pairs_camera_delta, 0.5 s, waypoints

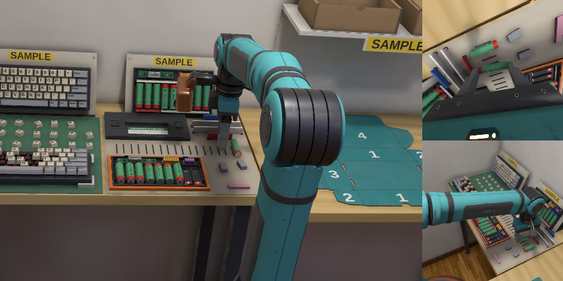R 28 -13 1728, -12 85 51, 1 52 -85, 64. Camera 917, 12 -85 -51

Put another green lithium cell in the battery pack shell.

position x=-30 y=+17 z=-36 rotation rx=-6.5 ry=+46.9 rz=+28.6 grip=-10
